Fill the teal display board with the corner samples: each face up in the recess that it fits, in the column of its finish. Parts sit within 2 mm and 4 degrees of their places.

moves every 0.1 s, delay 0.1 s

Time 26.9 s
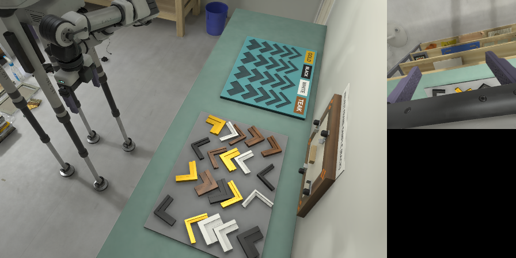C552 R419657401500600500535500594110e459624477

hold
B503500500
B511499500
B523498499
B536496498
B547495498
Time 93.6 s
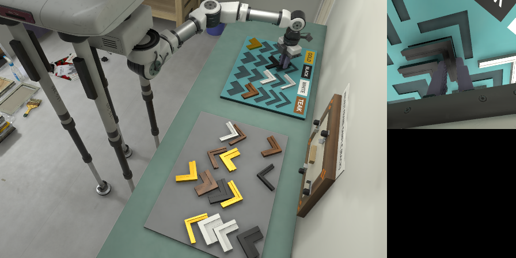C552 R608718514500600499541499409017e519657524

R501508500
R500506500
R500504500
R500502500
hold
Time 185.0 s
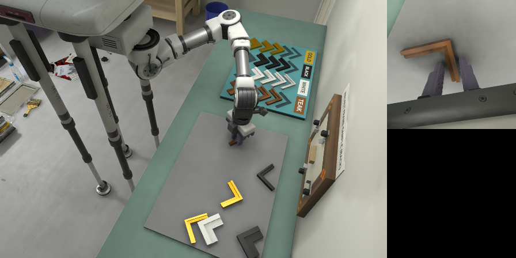C552 R543722407500600500551500414027e537652496

R500500500500500500480
hold
hold
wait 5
R500493500
R502486501
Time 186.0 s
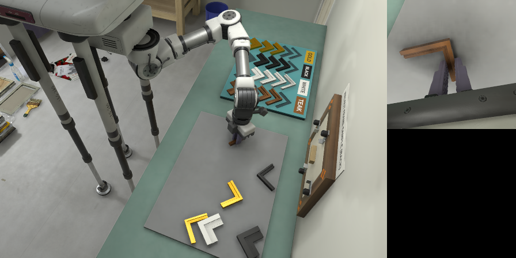C552 R543722407500600500551500414013e537652496

R508480507
R517479515
R529483526500501500500
R539489534500502500500
R544495539500503500500
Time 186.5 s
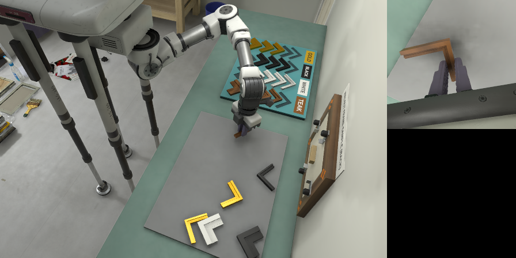C552 R548714411500600500551500414013e534649501

R545498540500503500500
R545499540500503500500e491509518
R545500540500503500500
R545500540500503499500
R544501540500503499500
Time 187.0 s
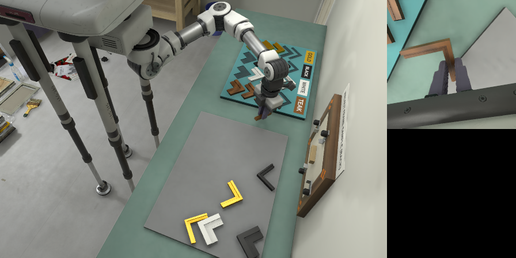C552 R572712432499600499546500411013e529652511

R542502537500503499500
R540503535501503500500
R534505530
R527507524500502499500
R516510514
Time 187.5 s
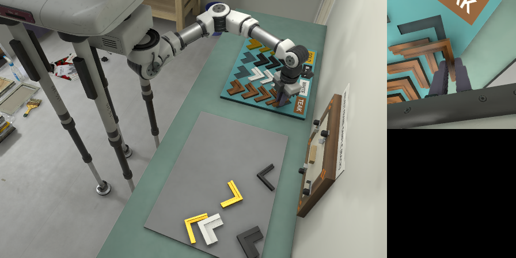C552 R592713450499600499542500409013e528655513

R508510507
R503507501
hold
hold
hold
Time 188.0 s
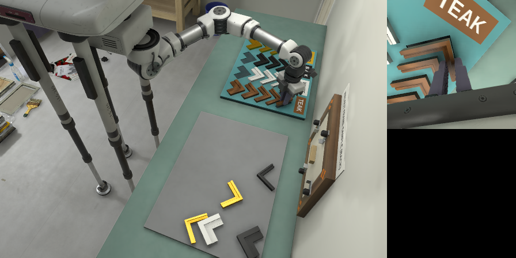C552 R597717454500600499541499409013e529657513

hold
R500504500
R500508500501500500500
R500509501
R500508500
R500506500
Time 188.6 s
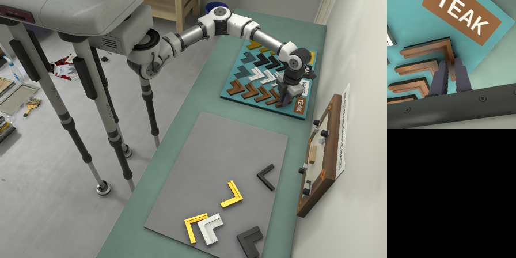C552 R597720454500600500541500409013e529658513

R500505500
R500503500
hold
hold
R500501500500500500510
R500501500500500500507
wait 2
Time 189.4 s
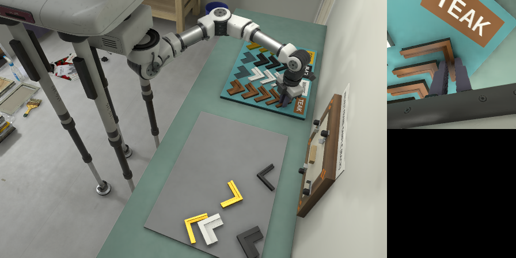C552 R597721454500600500541500409013e529659513

hold
hold
R500497500
R500490500
R497482495
R492476486
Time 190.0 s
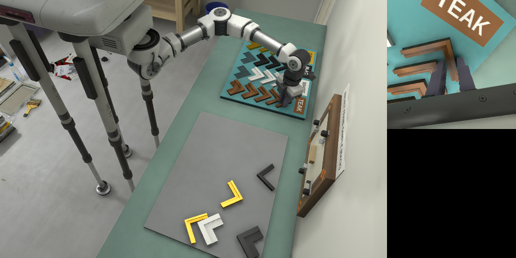C552 R597720454500600500541500409020e529658513

R483478472
R476484459
R470491451500500501528
R468496449e511498482
R468499448
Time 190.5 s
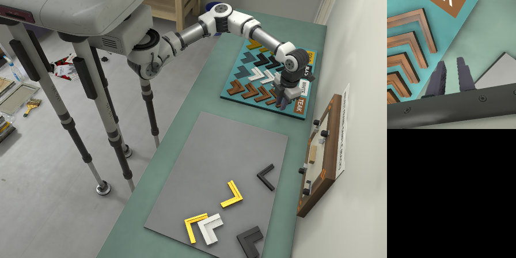C552 R588711440500600500541500409020e531652508

R468500448
R468500448
R468500448
R468500447
R468500447
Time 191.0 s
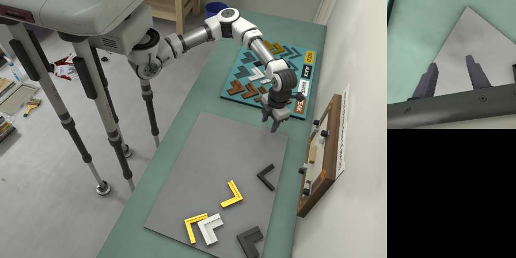C552 R574711416500600500541501409048e537651496

R468500448
R468500448
R468500448
R469500448e507501455
R469500448499501500500e505502454
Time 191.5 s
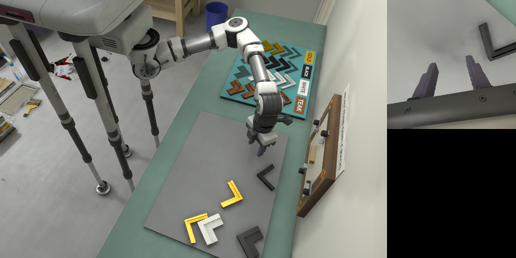C552 R556711388499600501541501409048e542649476

R468500448e502500452
R468499448e500501450
R468500448
R468500448
R468500448
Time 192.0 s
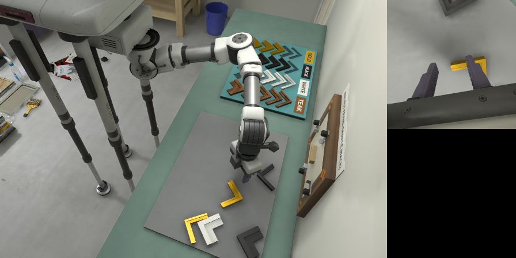C552 R540710361499600500540500408048e543650451

R469500449
R470502451
R473504457
R477506464
R483506472
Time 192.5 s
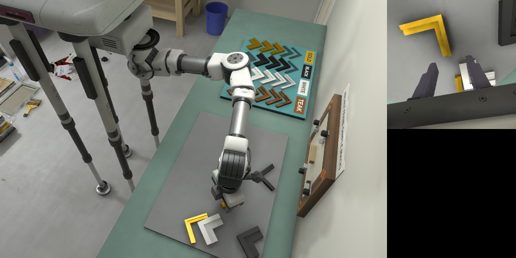C552 R525711337499600501540501408048e536651425

R489506481
R494504489
hold
R499500499
R500500500
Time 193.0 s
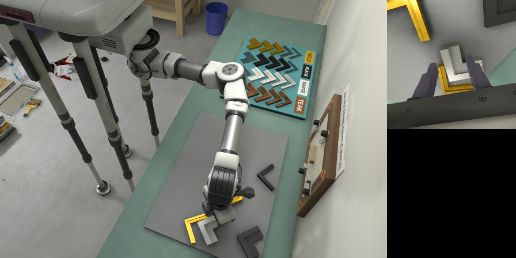C552 R519714328499600500540501408048e532652417

hold
R500501500
R500505500
R500511500
R500515500
R500517500
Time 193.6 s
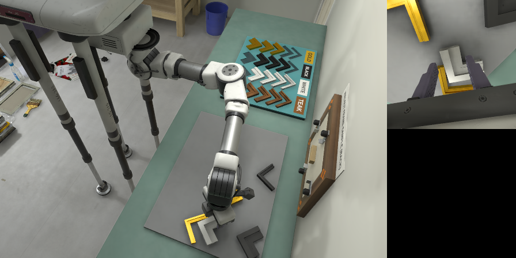C552 R519716328499600500540501408048e533653417

R500515500
R500512500
R500506500
hold
hold
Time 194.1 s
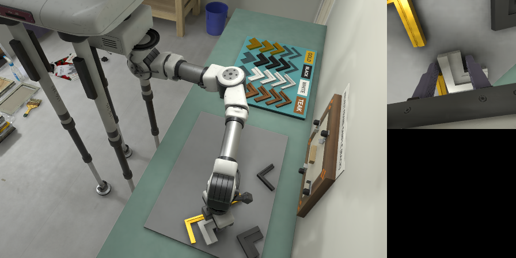C552 R519722328499600500540501408048e533656416

R500500500500500500477
hold
hold
hold
hold
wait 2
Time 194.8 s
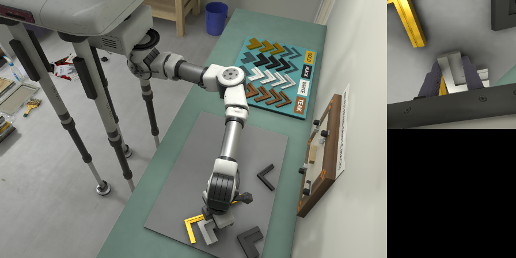C552 R519722328499600500540501408035e533656416

hold
R500494500
R500487501
R501479508500502500500
R503478517500505500500
R506482527500511500500
